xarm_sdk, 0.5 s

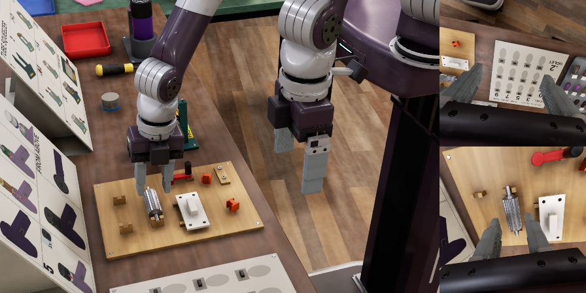R 534 90 66, 11 0 -99, -99 0 -11, 39. L 356 332 250, 0 0 -100, 0 100 0, 94. Base. Camera 664 967 767, -23 -79 -57, -96 29 0
right.set_servo_cartesian([534.0, 89.8, 66.1, -173.9, -0.2, -89.9])
right.set_gripper_position(355)
left.set_servo_cartesian([355.8, 331.9, 250.3, -179.7, -0.1, 180.0])
left.set_gripper_position(850)
base.move(0.0, 0.0, 0.0)

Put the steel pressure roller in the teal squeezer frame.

right.set_servo_cartesian([538.9, 89.9, 23.0, -173.8, -0.1, -89.9])
left.set_servo_cartesian([356.0, 332.1, 250.2, -179.7, -0.1, 180.0])
base.move(-0.1, -0.1, 0.0)
